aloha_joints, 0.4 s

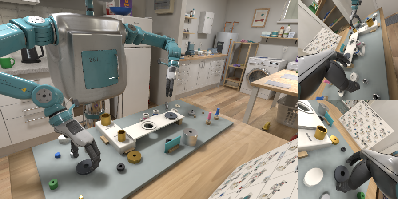R joints 67 64 -89 109 41 -43 50, 479 -281 48, 1 1 -100, 97 26 1, 71, tips 15 4 125, 24 90 126, 6 90 125. L joints 54 77 -64 126 77 -46 -4, 390 250 130, 1 -1 -100, -63 78 -2, 66, tips 15 -6 125, 24 -87 126, 6 -87 126. Torso joints 372. Base. Camera 898 -439 436, -63 67 -39, 71 70 5
[0.941, 1.341, -1.115, 2.200, 1.345, -0.806, -0.072, 0.68, 0.015, -0.006, 0.125, 0.024, -0.087, 0.126, 0.006, -0.087, 0.126, 1.165, 1.125, -1.554, 1.909, 0.712, -0.744, 0.872, 0.74, 0.015, 0.004, 0.125, 0.024, 0.090, 0.126, 0.006, 0.090, 0.125, 0.372, 0.000, 0.000, 0.000]

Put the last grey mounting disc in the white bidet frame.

[0.912, 1.376, -1.126, 2.210, 1.335, -0.764, -0.076, 0.69, 0.016, -0.006, 0.125, 0.024, -0.087, 0.126, 0.006, -0.088, 0.126, 1.165, 1.125, -1.554, 1.909, 0.711, -0.746, 0.873, 0.74, 0.015, 0.003, 0.125, 0.024, 0.090, 0.126, 0.006, 0.090, 0.125, 0.372, 0.000, 0.000, 0.000]
